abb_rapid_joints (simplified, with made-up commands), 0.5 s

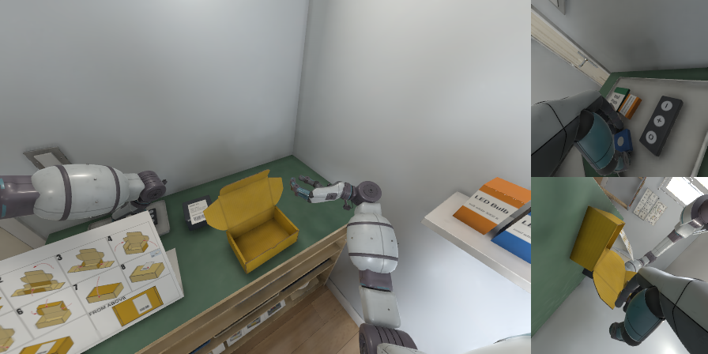R joints 26 13 20 101 99 -86 -151, 679 -251 1062, 86 51 1, -51 86 7, 32, tips 21 31 153, 30 84 154, 6 84 154. L joints 106 46 -123 90 69 -94 129, 662 428 905, -23 6 -97, -10 -99 -4, 47, tips 20 -21 153, 30 -89 155, 6 -88 154. Torso joints 540. Base. Camera 148 -17 1531, 77 -14 -62, -18 -98 0
T_ROB_R: MoveAbsJ [25.8,12.6,19.8,100.6,99.0,-85.5,-150.9], v10, fine, tool0;
T_ROB_R: g_MoveTo 32.0;
T_ROB_R: Set_thumb [21.4,31.4,153.4];
T_ROB_R: Set_index [29.9,83.9,154.3];
T_ROB_R: Set_middle [5.6,83.9,154.0];
T_ROB_L: MoveAbsJ [105.9,45.8,-123.4,90.2,69.4,-93.8,129.2], v10, fine, tool0;
T_ROB_L: g_MoveTo 47.1;
T_ROB_L: Set_thumb [19.9,-20.9,152.6];
T_ROB_L: Set_index [29.6,-89.2,154.7];
T_ROB_L: Set_middle [6.0,-87.5,154.5];
Set_torso [540.3];
Set_base [0.0,0.0,0.0];

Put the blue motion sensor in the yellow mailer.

T_ROB_R: MoveAbsJ [26.1,12.6,19.8,100.6,98.9,-85.5,-150.8], v10, fine, tool0;
T_ROB_R: g_MoveTo 31.9;
T_ROB_R: Set_thumb [21.4,31.4,153.3];
T_ROB_R: Set_index [29.9,84.4,154.4];
T_ROB_L: MoveAbsJ [105.6,45.5,-123.8,90.1,69.0,-93.8,129.5], v20, fine, tool0;
T_ROB_L: g_MoveTo 32.1;
T_ROB_L: Set_thumb [21.0,-21.7,152.9];
T_ROB_L: Set_index [29.3,-74.1,154.9];
T_ROB_L: Set_middle [6.0,-87.9,154.4];
Set_base [0.1,0.0,0.0];
